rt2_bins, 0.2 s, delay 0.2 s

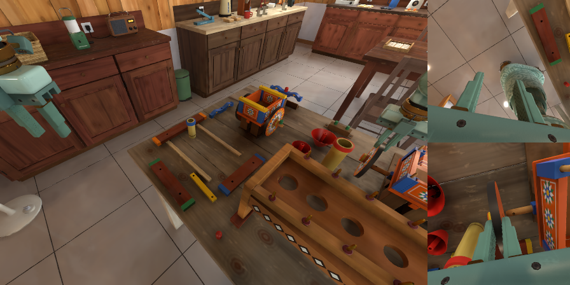R 548 -534 151, 0 0 -100, -72 -70 0, 11. L 431 331 316, 0 1 -100, -1 -100 -1, 44. Base. Head 0 45. Camera 168 0 544, 71 0 -71, 0 -100 0

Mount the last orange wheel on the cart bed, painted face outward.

0 124 124 127 128 128 128 255 128 128 128 128 128 128 153 128 128 128 128 128
